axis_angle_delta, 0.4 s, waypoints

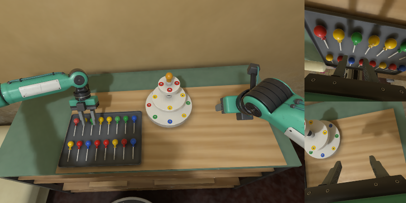R 611 -277 243, 41 14 -90, 33 -94 0, 70. L 480 276 71, -52 -19 -84, 33 -94 1, 38. Base. Camera 246 -153 763, 51 22 -83, 31 -95 -7

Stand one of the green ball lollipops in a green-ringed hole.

right position: 0.0 0.0 0.0; rotation: 0.09 1.00 0.01 0.4
left position: -0.2 0.3 -1.1; rotation: 0.66 0.74 0.16 0.3
base: 0.0 0.0 0.0
